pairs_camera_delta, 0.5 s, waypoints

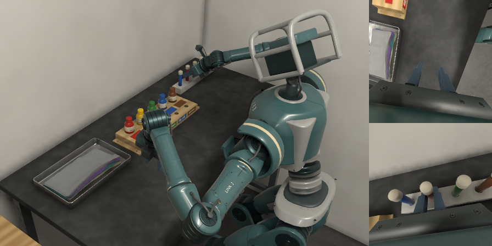R 12 -234 1986, -64 25 72, 57 -47 67, 15. L -95 126 1292, -7 63 78, 82 48 -31, 38. Base. Camera 1031, 4 -81 -58

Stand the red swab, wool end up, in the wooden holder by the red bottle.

R: position x=+4 y=-30 z=-24 grip=-3 | base forward=+0 left=+0 turn_left=+0.0
